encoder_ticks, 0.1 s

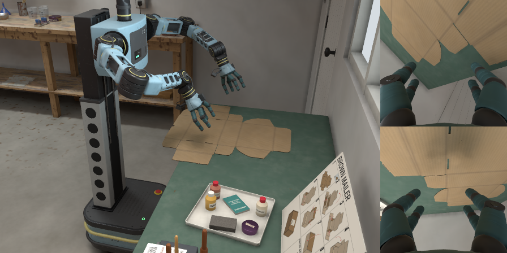R joints 77 50 -102 125 36 -70 -1, 471 -132 888, 55 6 -83, 0 100 7, 80, tips 18 -49 132, 19 47 132, -19 47 132, -19 -47 132. L joints 70 66 -86 112 60 -51 10, 537 231 907, 50 -20 -84, -57 65 -49, 97, tips 19 56 132, 19 -57 131, -19 -57 131, -19 57 132. Torso joints 710. Base. Camera 768 -1582 1619, -22 86 -46, 97 25 1
2919,2619,893,3473,2453,1255,2041,80,18,-49,132,19,47,132,-19,47,132,-19,-47,132,2848,2796,1066,3322,2725,1467,2158,97,19,56,132,19,-57,131,-19,-57,131,-19,57,132,710,0,0,2048

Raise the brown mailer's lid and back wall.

2872,2537,874,3493,2395,1176,2126,44,18,-28,130,19,17,128,-19,17,128,-19,-17,128,2795,2819,1111,3270,2828,1544,2368,76,19,42,133,19,-35,133,-19,-35,133,-19,35,134,710,0,0,2048
